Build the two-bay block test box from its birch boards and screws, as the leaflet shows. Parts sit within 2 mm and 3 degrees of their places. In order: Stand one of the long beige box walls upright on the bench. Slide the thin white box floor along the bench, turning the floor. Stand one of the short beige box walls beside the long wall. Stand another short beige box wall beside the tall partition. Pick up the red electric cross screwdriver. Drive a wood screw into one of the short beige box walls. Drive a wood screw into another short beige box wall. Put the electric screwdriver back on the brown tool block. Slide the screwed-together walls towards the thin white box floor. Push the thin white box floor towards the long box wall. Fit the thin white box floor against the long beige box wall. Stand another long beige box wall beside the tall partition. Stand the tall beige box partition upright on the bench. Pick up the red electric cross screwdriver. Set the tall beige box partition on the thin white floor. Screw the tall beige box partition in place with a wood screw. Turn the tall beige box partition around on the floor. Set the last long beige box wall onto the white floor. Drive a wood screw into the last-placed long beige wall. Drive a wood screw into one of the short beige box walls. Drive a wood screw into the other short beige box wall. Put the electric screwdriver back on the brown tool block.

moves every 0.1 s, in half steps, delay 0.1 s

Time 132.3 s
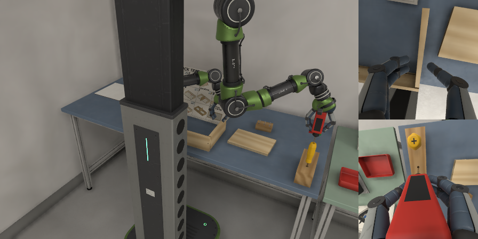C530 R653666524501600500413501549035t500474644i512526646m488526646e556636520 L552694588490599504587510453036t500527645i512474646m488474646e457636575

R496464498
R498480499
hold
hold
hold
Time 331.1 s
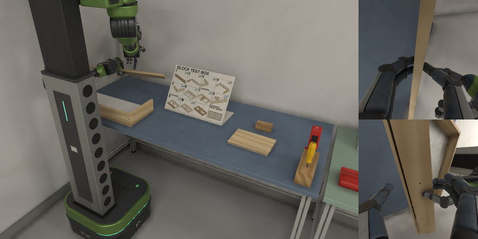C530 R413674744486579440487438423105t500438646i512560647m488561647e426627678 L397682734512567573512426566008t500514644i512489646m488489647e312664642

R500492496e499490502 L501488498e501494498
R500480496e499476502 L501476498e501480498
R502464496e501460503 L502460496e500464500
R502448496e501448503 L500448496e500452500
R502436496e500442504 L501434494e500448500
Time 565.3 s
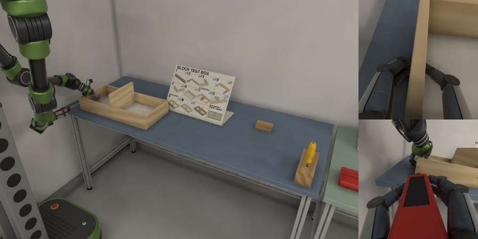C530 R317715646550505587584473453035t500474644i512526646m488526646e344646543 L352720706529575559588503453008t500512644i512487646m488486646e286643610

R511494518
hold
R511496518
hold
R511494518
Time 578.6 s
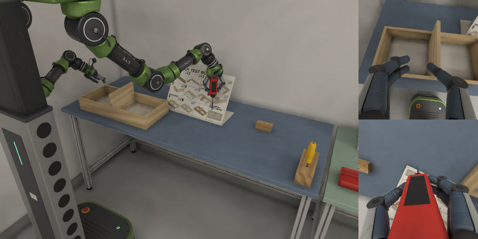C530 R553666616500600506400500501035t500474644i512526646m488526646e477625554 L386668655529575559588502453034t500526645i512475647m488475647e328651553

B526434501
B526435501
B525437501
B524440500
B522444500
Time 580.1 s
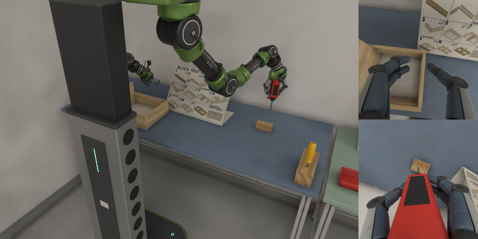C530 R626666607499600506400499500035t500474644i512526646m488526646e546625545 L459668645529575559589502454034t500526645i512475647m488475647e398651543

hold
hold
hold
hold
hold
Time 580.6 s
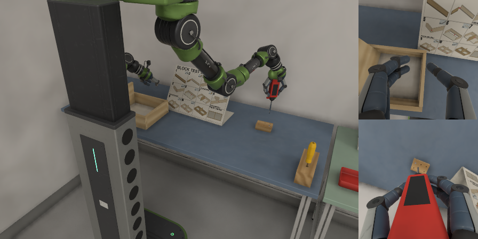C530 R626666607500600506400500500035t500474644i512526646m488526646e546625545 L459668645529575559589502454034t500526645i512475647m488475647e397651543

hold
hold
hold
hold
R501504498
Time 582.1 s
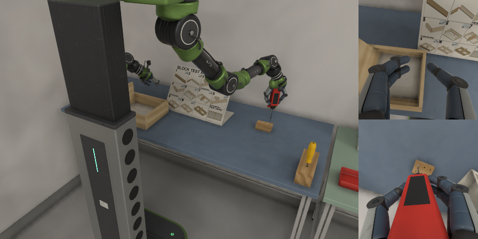C530 R629679607500600506400500500035t500474644i512526646m488526646e547624545 L459668645529575559589502454034t500526645i512475647m488475647e397651543

hold
R496498498
R496502500
R496508500
R496512498
R496512498
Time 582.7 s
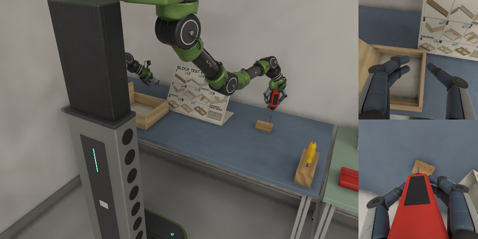C530 R629681607500600506400500500035t500474644i512526646m488526646e547624545 L459668645529575559589502454034t500526645i512475647m488475647e397651543

R496512498
R496510498
R496508498
R498506499
R498506499
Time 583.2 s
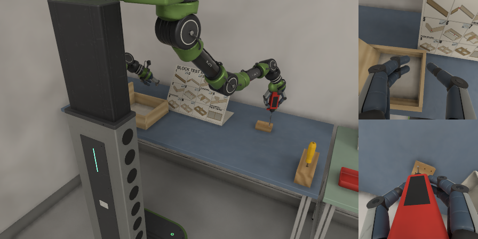C530 R629684607500600506400500500035t500474644i512526646m488526646e547624545 L459668645529575559589502454034t500526645i512475647m488475647e397651543

R498504499
R496506498
hold
R496508498
hold
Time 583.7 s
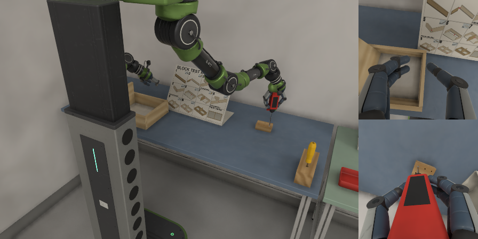C530 R629685607500600506400500500035t500474644i512526646m488526646e547624546 L458668645529575559589502454034t500526645i512475647m488475647e397651543

hold
R497502497
hold
R497498497
R497494497
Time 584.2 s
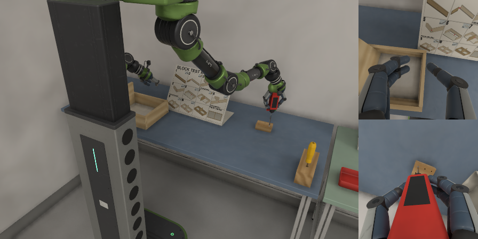C530 R629685607500600506400500500035t500474644i512526646m488526646e547624546 L459668645529575559589502454034t500526645i512475647m488475647e397651543

R497488497
R498478499
R498468499
R498460499
R496452498
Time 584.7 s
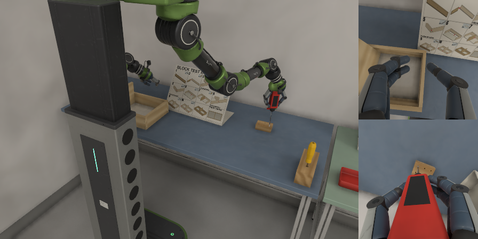C530 R629681607500600506400500500035t500474644i512526646m488526646e547624545 L459668645529575559589502454034t500526645i512475647m488475647e397651543

R498442499
R498428499
R498416499
R498404499
R496396498
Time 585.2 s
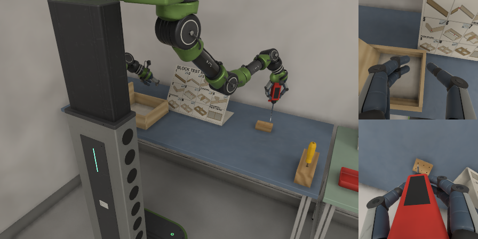C530 R629666607500600506400500500035t500474644i512526646m488526646e548623546 L459668645529575559589502454034t500526645i512475647m488475647e397651543

R496390498
R496388498
R498392499
R496402498
R498420499
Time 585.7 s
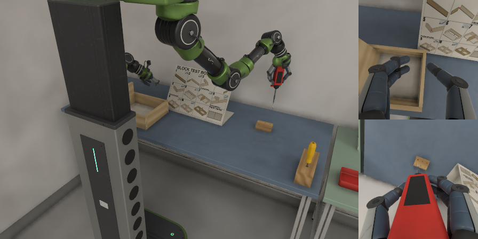C530 R629644607500600506400500500035t500474644i512526646m488526646e551618549 L459668645529575559589502454034t500526645i512475647m488475647e397651543

R496440498
R496462498
R496480498
hold
hold
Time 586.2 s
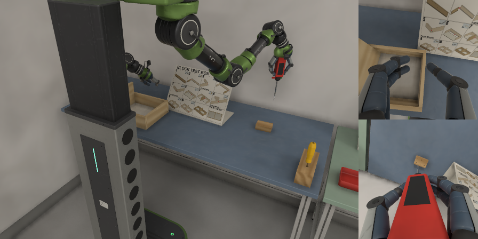C530 R629636607500600506400500500035t500474644i512526646m488526646e553616550 L459668645529575559589502454034t500526645i512475647m488475647e397651543

hold
B497501500
B488505500
B475510500
B462515500
B453519499
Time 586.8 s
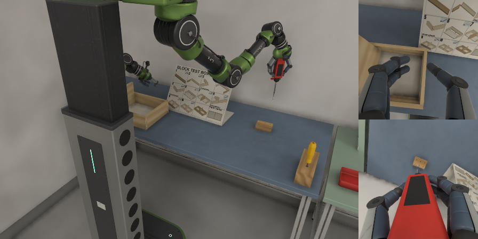C530 R624638603499600505400499500035t500474644i512526646m488526646e544616544 L454669641528576559589502454034t500526645i512475647m488475647e389650536

B446522499
B444523499
B445523500
B450521500
B458517500
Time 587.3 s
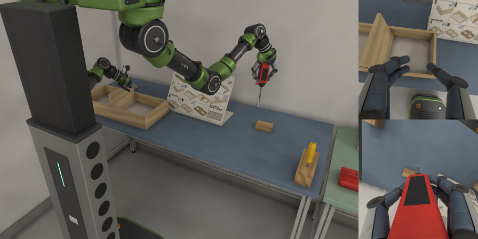C530 R597636582500600506400500500035t500474644i512526646m488526646e520616524 L428668621529575559589502454034t500526645i512475647m488475647e365651517

B469513499
B481508500
hold
hold
hold
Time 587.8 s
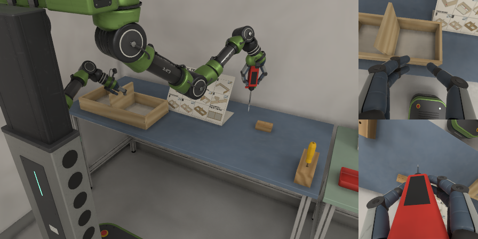C530 R587636574500600506400500500035t500474644i512526646m488526646e512615519 L418668613529575559589502454034t500526645i512475647m488475647e357651511

hold
hold
hold
hold
hold
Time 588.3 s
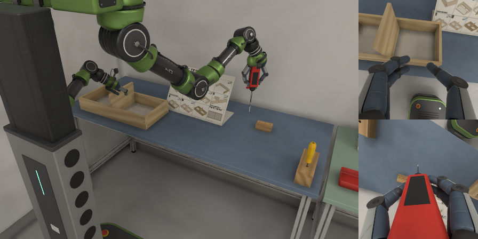C530 R588636575500600506400500500035t500474644i512526646m488526646e512616518 L418668613529575559589502454034t500526645i512475647m488475647e357651511

hold
hold
hold
hold
R480498486500496496500 L511508505
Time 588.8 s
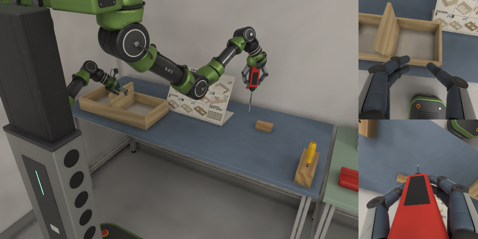C530 R588637575500600506400500500035t500474644i512526646m488526646e512616518 L419668614529575559589502454034t500526645i512475647m488475647e357651511

R462504476499492493500 L529518513503500499500
R438516468497486488500 L553532524503500497500
R417526465494480480500 L569542531506500496500
R394536463493474473500 L584552538506500496500
R378544465491468467500 L595558543509502495500
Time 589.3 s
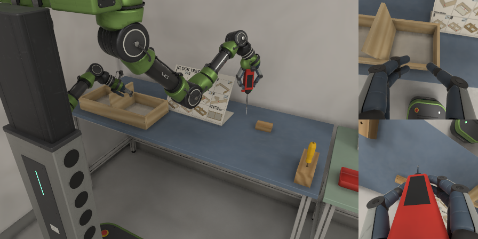C530 R578640570508600504401509491035t500474644i512526646m488526646e499630511 L428674618530574561589502454034t500526645i512475647m488475647e359651518

R369548469490464465500 L603562544509502495500
R367552473489462462500 L605564545509502495500
R366554477489460462500 L599560543509502495500
R367556479489460460500 L590554538
R367556484489460460500 L572542530506500496500
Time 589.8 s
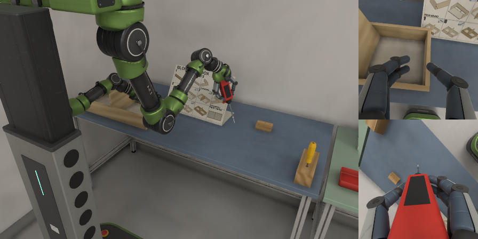C530 R551651564535594503413534463035t500474644i512526646m488526646e471648490 L450688628532569565588503453034t500526645i512475647m488475647e367651531

R366558486489458460500 L554532522
R366558486488458459500 L532518512503500497500
R368560487488458457500
R369560489488458457500
R369562489489456460500 L498500499
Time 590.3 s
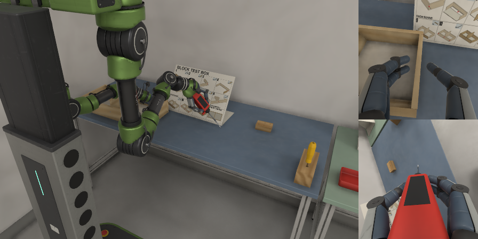C530 R523664561561579510443553437035t500474644i512526646m488526646e456651461 L459693632533567567589502454034t500526645i512475647m488475647e371650536

R370562492489456460500
R370564492488456459500
R371564494488456457500
R371564494488456457500
R373564495488456457500
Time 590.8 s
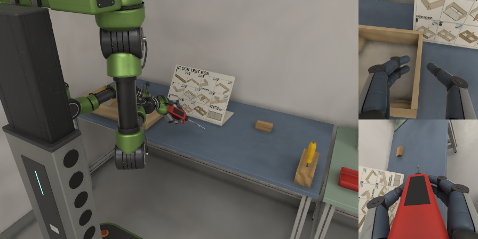C530 R495677560577557527485558420035t500474644i512526646m488526646e462648445 L459693632533567567588502453034t500526645i512475647m488475647e371650536

R373566495488456457500
R374566498488458457500
R374566498488456457500
R374564502488456457500
R376564503488456457500
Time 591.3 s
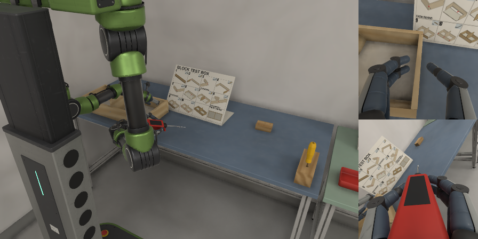C530 R467691560580534550531548418035t500474644i512526646m488526646e470649450 L459693632533567567589502454034t500526645i512475647m488475647e371650536

R377564506488456457500
R378566509487456457500
R380566514487456457500
R384564520487456457500
R396558530488458459500
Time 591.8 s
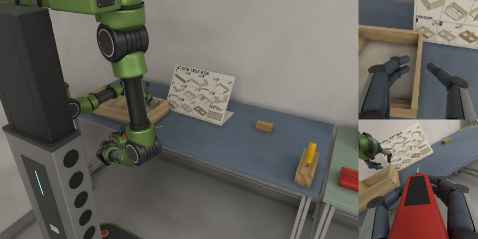C530 R441705562567514573569524432035t500474644i512526646m488526646e465651462 L459693632533567567589502454034t500526645i512475647m488475647e371650536

R416552537488464464500
R441540539491472472500
R462528536494480480500
R480516524496488489500
R492506512
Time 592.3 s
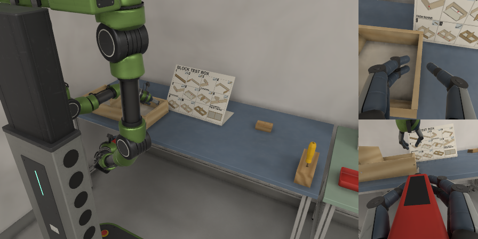C530 R425714570551505586586502449035t500474644i512526646m488526646e456651470 L459693632533567567589502453034t500526645i512475647m488475647e371650536

R498500504
hold
hold
hold
hold
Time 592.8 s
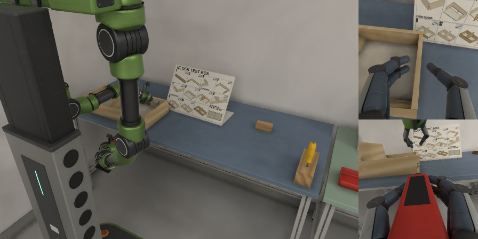C530 R425715571549506587587500451035t500474644i512526646m488526646e456651470 L459693632533567567588502453034t500526645i512475647m488475647e371650536

L501498498
R501498498 L503498497
hold
hold
hold
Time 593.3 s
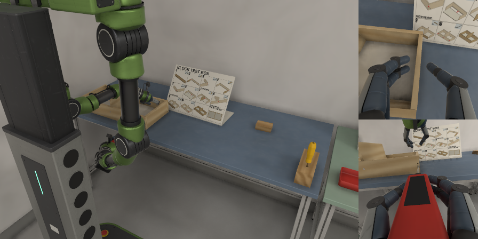C530 R425715571549506587587501450035t500474644i512526646m488526646e456651470 L460693632533567567588502453034t500526645i512475647m488475647e372650536

hold
L506508511
R500498500 L514520526
R502498501 L521538540
R503498503 L523550546
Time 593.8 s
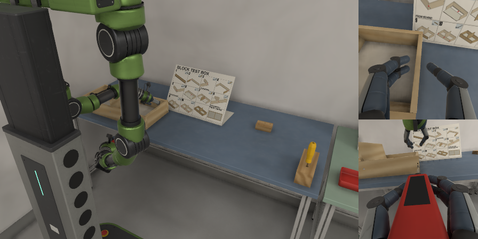C530 R425715571549506587587501450035t500474644i512526646m488526646e456651470 L461695635533567567588502453034t500526645i512475647m488475647e374649540

R503498503 L521564540500502500500
R502498505 L516570532
R502496505 L510570518
R502496505 L504566506
R503496503 L500556500
